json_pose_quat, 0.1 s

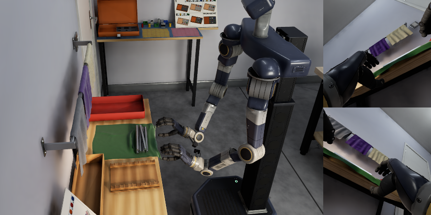R 462 -99 -13, 99 8 -14, 14 0 99, 50, tips 15 14 124, 21 79 125, 4 79 126, -13 79 121, -28 82 109. L 463 96 -13, 99 -10 -14, -14 0 -99, 50, tips 14 -14 124, 21 -80 126, 4 -80 126, -13 -80 122, -27 -82 109. Base. Camera 636 1322 1057, -11 -83 -54, -99 12 1
{"right": {"position": [0.462, -0.099, -0.013], "rotation": [0.441, 0.515, 0.553, 0.484], "gripper": 0.050, "thumb": [0.015, 0.014, 0.124], "index": [0.021, 0.079, 0.125], "middle": [0.004, 0.079, 0.126], "ring": [-0.013, 0.079, 0.121], "little": [-0.028, 0.082, 0.109]}, "left": {"position": [0.463, 0.096, -0.013], "rotation": [0.438, -0.510, 0.555, -0.490], "gripper": 0.050, "thumb": [0.014, -0.014, 0.124], "index": [0.021, -0.080, 0.126], "middle": [0.004, -0.080, 0.126], "ring": [-0.013, -0.080, 0.122], "little": [-0.027, -0.082, 0.109]}, "base": [0.000, 0.000, 0.000]}

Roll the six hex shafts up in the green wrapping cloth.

{"right": {"position": [0.475, -0.100, -0.011], "rotation": [0.440, 0.515, 0.555, 0.484], "thumb": [0.015, 0.015, 0.124], "middle": [0.004, 0.080, 0.125]}, "left": {"position": [0.476, 0.096, -0.011], "rotation": [0.437, -0.510, 0.556, -0.490], "thumb": [0.015, -0.014, 0.124], "middle": [0.004, -0.080, 0.125], "ring": [-0.013, -0.079, 0.122], "little": [-0.027, -0.081, 0.109]}}
